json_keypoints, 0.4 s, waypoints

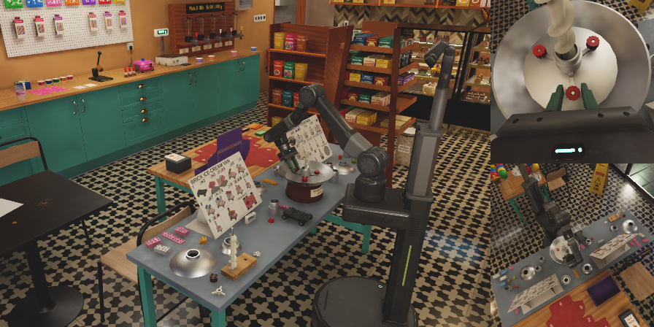R 457 -227 137, -55 29 -79, 47 88 0, 34. Base. Camera 130 1826 1093, 26 -87 -41, -96 -29 0
{"arm": {"points": [522.6, -262.4, 231.5, 444.3, -251.2, 137.4, 469.8, -203.8, 137.1]}, "base": [0.0, 0.0, 0.000]}

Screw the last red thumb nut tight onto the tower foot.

{"arm": {"points": [531.9, -228.4, 231.9, 457.3, -255.0, 137.8, 457.6, -201.1, 137.8]}, "base": [0.1, 0.1, 0.000]}
